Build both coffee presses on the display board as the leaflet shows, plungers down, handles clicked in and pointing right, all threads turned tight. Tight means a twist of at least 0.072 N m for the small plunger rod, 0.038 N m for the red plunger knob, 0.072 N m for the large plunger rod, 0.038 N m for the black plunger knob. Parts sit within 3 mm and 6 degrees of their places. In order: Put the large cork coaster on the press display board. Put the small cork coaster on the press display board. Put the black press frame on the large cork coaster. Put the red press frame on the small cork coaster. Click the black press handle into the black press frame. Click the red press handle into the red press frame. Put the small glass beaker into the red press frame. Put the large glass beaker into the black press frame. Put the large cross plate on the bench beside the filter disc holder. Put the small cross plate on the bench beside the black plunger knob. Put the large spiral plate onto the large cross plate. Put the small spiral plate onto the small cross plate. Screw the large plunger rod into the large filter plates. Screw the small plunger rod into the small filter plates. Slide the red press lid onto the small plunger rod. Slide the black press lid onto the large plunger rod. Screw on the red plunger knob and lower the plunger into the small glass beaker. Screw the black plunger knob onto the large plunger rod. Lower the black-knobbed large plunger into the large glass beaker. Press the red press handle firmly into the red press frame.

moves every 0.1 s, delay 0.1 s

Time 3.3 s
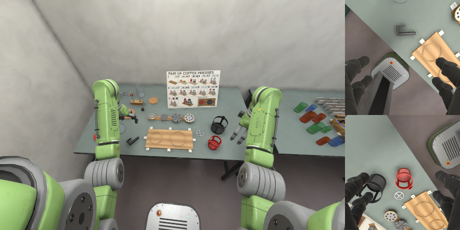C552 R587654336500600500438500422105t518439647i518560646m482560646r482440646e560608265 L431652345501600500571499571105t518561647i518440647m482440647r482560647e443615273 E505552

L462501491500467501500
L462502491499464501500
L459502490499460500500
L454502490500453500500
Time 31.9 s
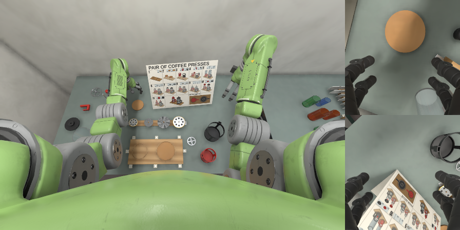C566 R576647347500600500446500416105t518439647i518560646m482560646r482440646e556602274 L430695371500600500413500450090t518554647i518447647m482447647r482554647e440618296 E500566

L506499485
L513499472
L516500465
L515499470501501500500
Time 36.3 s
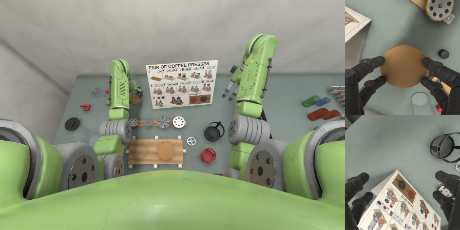C566 R576647347500600500446500416105t518439647i518560646m482560646r482440646e556602275 L436681359500600500414500450058t519538646i518464647m482464646r482540647e444623281 E500566

L500463500
L500480499
L500492499
hold
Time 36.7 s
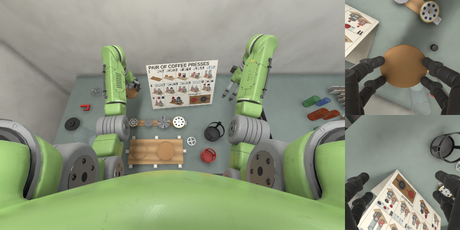C566 R576647347500600500446500416105t518439647i518560646m482560646r482440646e556602275 L436666359500600500414500450058t519538646i518464647m482464646r482540647e443618283 E500566

hold
B499500500
B495504500
B486510500
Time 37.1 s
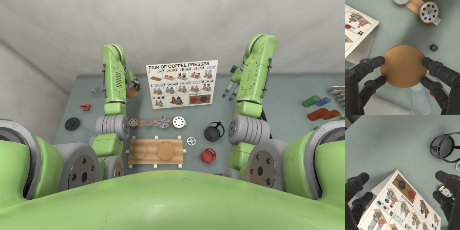C566 R576647347500600500446500416105t518439647i518560646m482560646r482440646e556602274 L436666359500600499414500450058t519538646i518464647m482464646r482540647e444617283 E500566

B476517500
B466523501
B458529501
B451534501
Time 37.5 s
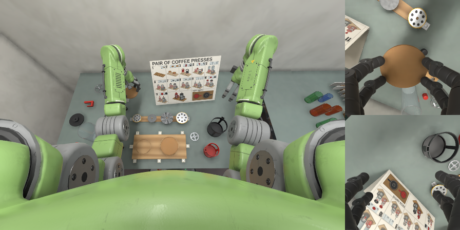C567 R575648346499600500446499416105t518439647i518560646m482560646r482440646e556602274 L435666357500600499414499450058t519538646i518464647m482464646r482540647e444617283 E500566

B447537500
B445539500
B444539501
B445538501
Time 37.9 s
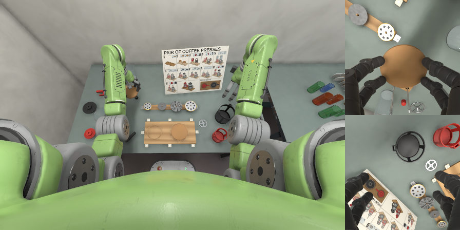C566 R576647347500600500446500416105t518439647i518560646m482560646r482440646e558602278 L436665359500600500414500450058t519538646i518464647m482464646r482540647e446617286 E500566

B448536501
B453533500
B460528501
B468523501
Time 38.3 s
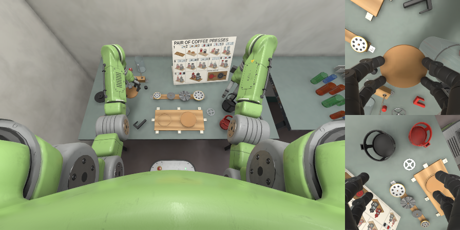C566 R576647348500600500446500416105t518439647i518560646m482560646r482440646e558602278 L436665359500600500414500450058t519538646i518464647m482464646r482540647e446617287 E500566

B478516500
B488509500
hold
hold
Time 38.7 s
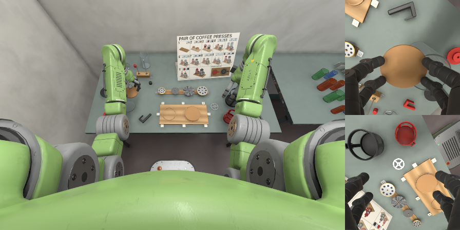C566 R576647348500600500446500416105t518439647i518560646m482560646r482440646e557602277 L437665360500600500414500450058t519538646i518464647m482464646r482540647e445617285 E500566

hold
hold
hold
hold
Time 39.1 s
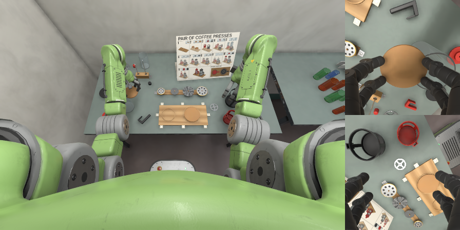C567 R575648347500600500446499416105t518439647i518560646m482560646r482440646e555602274 L436666358500600499414499450058t519538646i518464647m482464646r482540647e443617282 E500566

hold
hold
hold
hold
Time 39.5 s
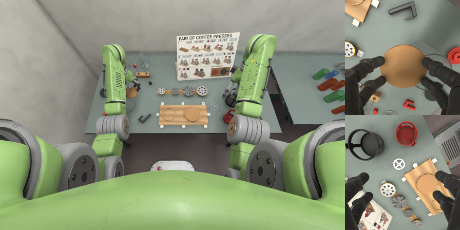C566 R576647347500600500446500416105t518439647i518560646m482560646r482440646e556602275 L436666359500600500414500450058t519538646i518464647m482464646r482540647e444617284 E500566

R512510506 L515503494
R524522512 L530508488
R536533519 L544517483
R543539524 L551525482
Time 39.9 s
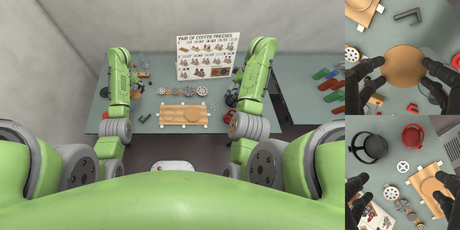C566 R582653351500600499446499416105t518439647i518560646m482560646r482440646e558604278 L444668356500600500414500450058t519538646i518464647m482464646r482540647e446619281 E500566

R547542527501501500500 L553532482
R546541526 L552535482
R538535522 L551536481500501499500
R528526516 L550535481
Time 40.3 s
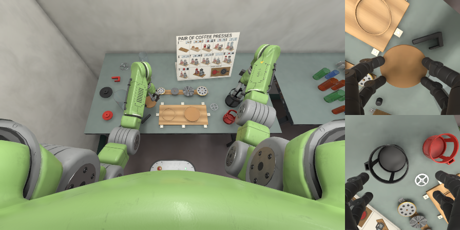C566 R600670361499600499445498416105t518439647i518560646m482560646r482440646e567606290 L465681349499600499414499450058t519538646i518464647m482464646r482540647e452626274 E500566

R515513508 L549535481
R505503502 L547534482501500499500
L540529484
L529522489
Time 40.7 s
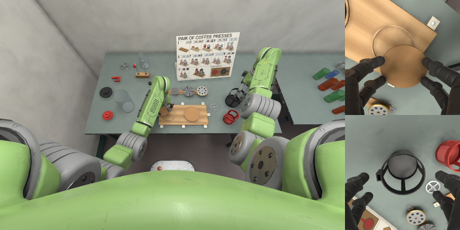C566 R606675365499600500445499416105t518439647i518560646m482560646r482440646e572605295 L485696341499600499413499450058t519538646i518464647m482464646r482540647e457632269 E500566

L515513495
hold
L499500499
hold
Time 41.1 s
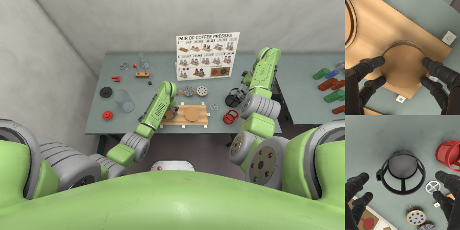C566 R606676365499600500445500416105t518439647i518560646m482560646r482440646e572606295 L491701339500600500413500450058t519538646i518464647m482464646r482540647e459633269 E500566

hold
L499499499
hold
L498499500
hold
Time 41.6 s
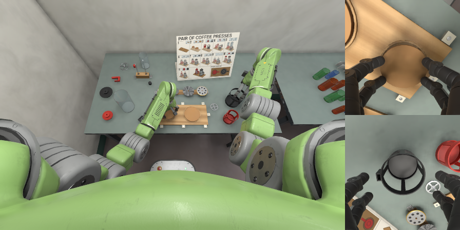C566 R606675365499600500445500416105t518439647i518560646m482560646r482440646e572606295 L491701339500600500413500450058t519538646i518464647m482464646r482540647e459633269 E500566

R498499498
hold
hold
L500504499
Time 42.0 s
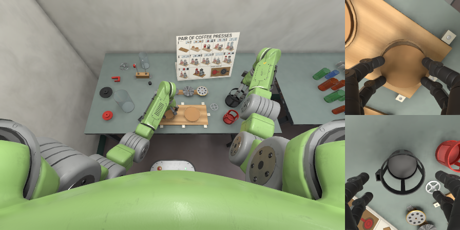C566 R605676365499600500445500416105t518439647i518560646m482560646r482440646e572606295 L491701340500600500413500450058t519538646i518464647m482464646r482540647e459633269 E500566

L500508499
L500508499
L500505500
L499504499
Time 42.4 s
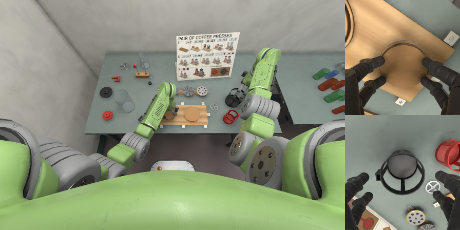C566 R606676365499600500445500416105t518439647i518560646m482560646r482440646e572606295 L491703340500600500413500450058t519538646i518464647m482464646r482540647e459633269 E500566

R499498499 L499504498m500516497
Lt500499500i500509499m500508499r500487499
Lt500508501i500494501m500493501r500502501
L499500499t500515500i500484500m500483500r500512500
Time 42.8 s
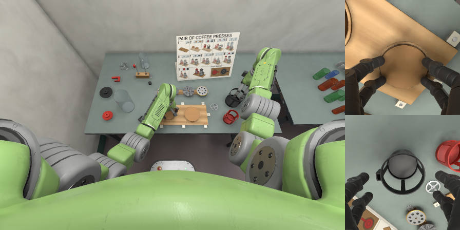C566 R606675365499600500445500416105t518439647i518560646m482560646r482440646e572606295 L491705340500600500413500450058t519538646i518464647m482465646r482540647e460633269 E500566

Lt500514500i500481500m500481500r500515500
Lm500487499r500515499
Li500495499m500495499r500506499
Lm500499500r500501500
